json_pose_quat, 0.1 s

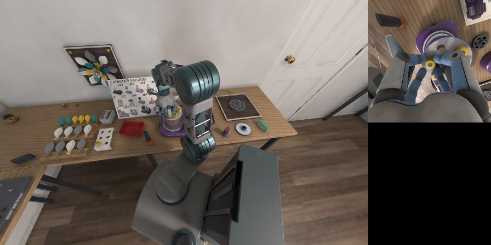R 248 -351 211, 0 0 -100, -72 -69 0, 31, tips 0 -25 157, 26 0 157, 0 26 158, -25 0 158. Base. Head -69 52. Camera -33 93 778, 22 -57 -79, -93 -36 0
{"arm": {"position": [0.248, -0.351, 0.211], "rotation": [0.001, 0.921, -0.391, -0.001], "gripper": 0.031, "thumb": [0.000, -0.025, 0.157], "index": [0.026, 0.000, 0.157], "middle": [0.000, 0.026, 0.158], "ring": [-0.025, 0.000, 0.158]}, "base": [0.000, 0.000, 0.000], "head": [-1.204, 0.907]}

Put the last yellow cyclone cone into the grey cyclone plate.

{"arm": {"position": [0.248, -0.350, 0.215], "gripper": 0.032, "index": [0.025, 0.000, 0.157], "middle": [0.000, 0.025, 0.158], "ring": [-0.026, 0.000, 0.158]}}
